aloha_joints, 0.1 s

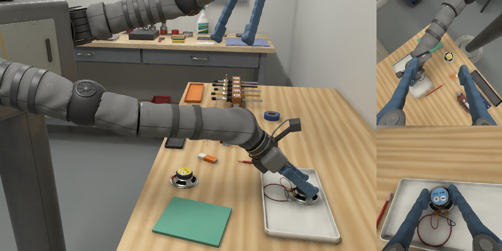R joints 71 -18 -68 20 -139 40 -2, 799 176 40, 63 40 -67, 53 -85 0, 43. L joints 104 33 -73 62 -113 137 -128, 584 170 388, -15 -47 -87, -88 46 -9, 92. Camera 863 -628 516, -40 83 -39, 90 44 1
[1.812, 0.569, -1.266, 1.089, -1.970, 2.395, -2.227, 0.74, 1.243, -0.320, -1.187, 0.348, -2.420, 0.696, -0.033, 0.35]

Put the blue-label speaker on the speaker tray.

[1.812, 0.569, -1.266, 1.090, -1.970, 2.395, -2.226, 0.74, 1.240, -0.315, -1.189, 0.357, -2.423, 0.697, -0.027, 0.50]
